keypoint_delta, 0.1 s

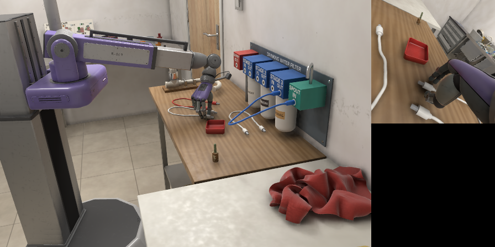R 50 596 1399, 5 100 -3, -56 0 -83, 29, tips 15 26 122, 23 70 123, 7 70 123, -8 31 79, -18 32 70. Base. Camera 1415, -3 41 91, 100 6 0

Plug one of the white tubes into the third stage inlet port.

R499505500504500504499500496t500500500i500500500m500500500r500500500l500500500 B500500500
